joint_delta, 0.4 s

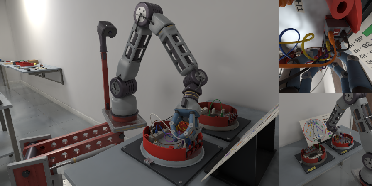R joints 66 23 120 -69 47 51, 369 -537 78, -54 -47 -70, 52 -84 16, 26, tips 18 -26 147, 18 15 144, -18 8 146, -18 -7 146. Torso joints 285. Base. Camera 23 -1037 414, 34 90 -27, 93 -36 -2

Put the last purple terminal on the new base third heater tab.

R500500500499499501499t500511500i500506504m500448449r500552446
